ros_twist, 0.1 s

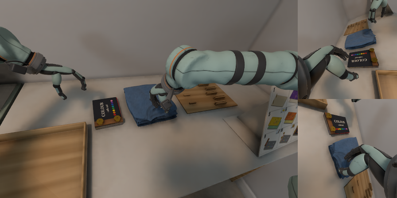R 497 -237 130, -14 -29 -95, 93 30 -23, 31, tips 13 17 104, 18 61 106, 4 61 105. L 654 29 126, -31 -20 -93, -46 89 -4, 56, tips 13 -5 104, 18 -73 105, 3 -73 105. Base. Head -24 26. Camera 247 -38 451, 64 -37 -68, -39 -91 13

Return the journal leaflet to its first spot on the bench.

right_twist: {linear: {x: -0.099, y: -0.242, z: 0.065}, angular: {x: -0.40, y: 0.18, z: -0.14}}
right_gripper: {position: 0.030}
right_thumb: {thumb_x: 0.000, thumb_y: 0.000, thumb_z: 0.000}
right_index: {index_x: 0.000, index_y: 0.000, index_z: 0.000}
right_middle: {middle_x: 0.000, middle_y: 0.000, middle_z: 0.000}
left_twist: {linear: {x: 0.001, y: -0.003, z: -0.001}, angular: {x: 0.00, y: 0.00, z: 0.00}}
left_gripper: {position: 0.055}
left_thumb: {thumb_x: 0.000, thumb_y: 0.000, thumb_z: 0.000}
left_index: {index_x: 0.000, index_y: 0.000, index_z: 0.000}
left_middle: {middle_x: 0.000, middle_y: 0.000, middle_z: 0.000}
cmd_vel: {linear: {x: 0.000, y: 0.000}, angular: {z: 0.00}}
head: {pan: 0.00, tilt: 0.00}
